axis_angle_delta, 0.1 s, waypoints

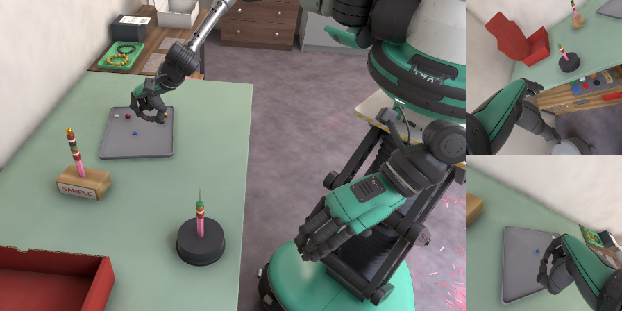R 423 -518 66, 1 0 -100, 32 -95 0, 3, tips 18 34 106, 19 59 108, 6 45 64, -10 41 58, -22 41 53. L 437 52 147, 1 -1 -100, -86 51 -1, 96, tips 15 12 123, 21 -106 124, 4 -106 125, -13 -107 122, -28 -104 102. Camera 829 191 617, -55 -54 -64, -72 69 5

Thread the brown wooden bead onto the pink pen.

right position: 3.2 9.0 3.0; rotation: 0.38 0.35 0.85 0.5; gripper: 0.0; thumb: 0.0 0.3 -0.1; index: 0.1 -0.4 -0.2; middle: 0.0 -0.1 0.0; ring: 0.0 0.0 0.0; little: 0.1 -0.1 0.1
left position: 0.1 0.0 0.1; rotation: 0.34 0.41 0.85 0.8
